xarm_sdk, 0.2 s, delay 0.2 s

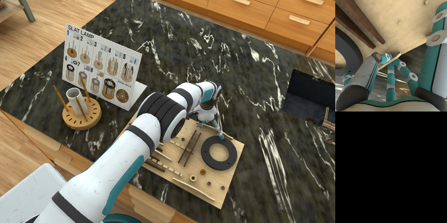R 760 48 25, 2 -7 -100, 97 24 0, 5, tips 0 -11 147, 112 -36 130, 7 8 148, -7 8 147, -112 -36 130. Base. Camera 190 -143 954, 45 32 -83, 66 -75 7
arm.set_servo_cartesian([760.1, 48.0, 25.0, 180.0, 4.3, 104.0])
arm.set_gripper_position(29)
arm.move_thumb(0.0, -10.7, 147.3)
arm.move_index(111.9, -36.4, 129.9)
arm.move_middle(6.6, 8.0, 147.8)
arm.move_ring(-7.0, 8.5, 147.5)
arm.move_little(-112.0, -36.4, 130.0)
base.move(0.0, 0.0, 0.0)

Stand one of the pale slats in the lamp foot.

arm.set_servo_cartesian([760.9, 47.4, 34.0, 180.0, 5.3, 104.0])
arm.set_gripper_position(0)
arm.move_thumb(0.0, -7.4, 145.8)
arm.move_index(110.7, -35.9, 131.3)
arm.move_middle(4.6, 5.9, 146.9)
arm.move_ring(-5.4, 7.3, 146.4)
arm.move_little(-110.0, -35.4, 132.0)
base.move(-0.1, 0.0, 0.0)
